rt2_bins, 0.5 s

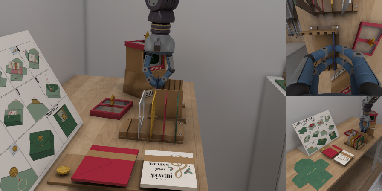R 742 -398 108, 0 0 -100, 100 0 0, 4, tips 18 -10 146, 18 9 146, -18 10 146, -18 -10 146. Camera 686 608 383, 9 -95 -31, -99 -11 4

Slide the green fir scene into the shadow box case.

0 126 130 145 128 128 128 242 128 128 128 128 129 128 128 128 128 128 128 128
